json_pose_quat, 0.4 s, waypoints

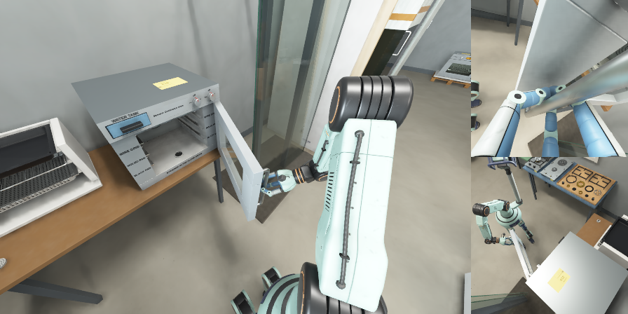R 338 -140 170, 47 72 -50, 84 -54 1, 0, tips 0 -5 144, 5 2 146, -3 6 145. Base. Head -32 44. Camera 46 167 753, 61 -38 -70, -53 -85 0
{"arm": {"position": [0.338, -0.140, 0.170], "rotation": [0.236, -0.760, -0.416, -0.439], "gripper": 0.000, "thumb": [0.000, -0.005, 0.144], "index": [0.005, 0.002, 0.146], "middle": [-0.003, 0.006, 0.145]}, "base": [0.000, 0.000, 0.000], "head": [-0.556, 0.770]}

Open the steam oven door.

{"arm": {"position": [0.333, -0.245, 0.170], "rotation": [0.223, -0.773, -0.393, -0.445], "gripper": 0.056, "thumb": [0.000, 0.025, 0.119], "index": [-0.036, -0.021, 0.099], "middle": [0.033, -0.019, 0.101]}}
